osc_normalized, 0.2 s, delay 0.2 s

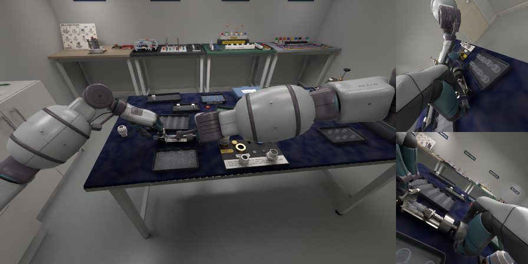R 789 -29 35, 27 -1 -96, 96 0 27, 29, tips 22 23 153, 22 90 154, 9 54 84. L 769 181 60, 27 -12 -95, -1 99 -13, 17, tips 21 -32 153, 22 -85 155, 9 -55 93. Base. Head -1 40. Camera 251 -3 506, 76 -2 -64, -2 -100 0

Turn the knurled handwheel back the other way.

[-0.003, 0.002, 0.001, 0.003, -0.026, -0.002, 0.76, 0.001, -0.020, 0.009, 0.000, 0.016, 0.008, 0.000, 0.006, -0.006, 0.000, 0.000, 0.000, 0.000, 0.000, 0.000, 0.75, 0.000, 0.000, 0.000, 0.000, 0.000, 0.000, 0.000, 0.000, 0.000, 0.000, 0.000, 0.000, 0.000, 0.000]
